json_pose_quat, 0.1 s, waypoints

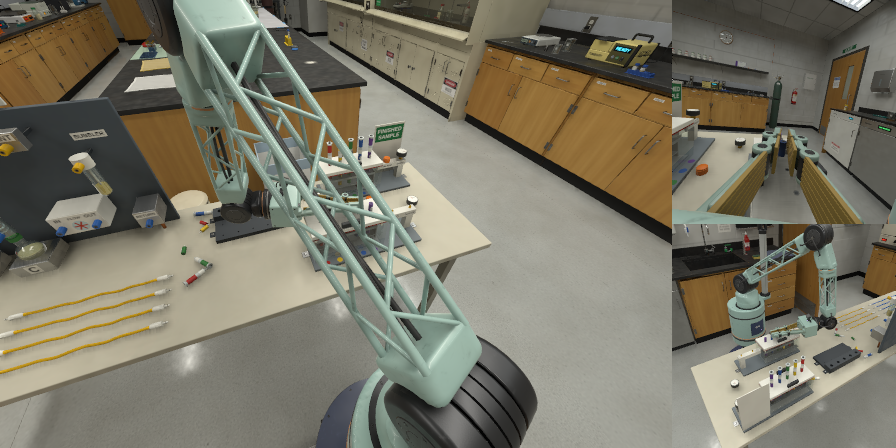R 534 -166 174, -42 -90 -7, -91 42 1, 12. Base. Camera 50 170 682, 61 -35 -71, -50 -87 0
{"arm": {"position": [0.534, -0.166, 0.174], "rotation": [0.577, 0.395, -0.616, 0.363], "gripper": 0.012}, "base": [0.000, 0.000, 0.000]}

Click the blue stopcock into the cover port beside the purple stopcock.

{"arm": {"position": [0.535, -0.166, 0.174], "rotation": [0.574, 0.391, -0.619, 0.367], "gripper": 0.022}}
